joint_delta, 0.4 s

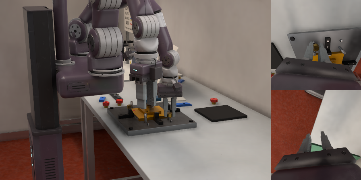R joints 81 6 19 123 0 31 -20, 108 -475 231, 0 -1 -100, 87 49 0, 34. L joints -47 42 28 88 0 22 121, 339 -105 60, 1 0 -100, -96 27 -1, 21. Torso joints 806. Base. Camera -306 -1620 592, 30 92 -26, 95 -32 -1

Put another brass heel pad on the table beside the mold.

L499518496483500503500479 B500500500
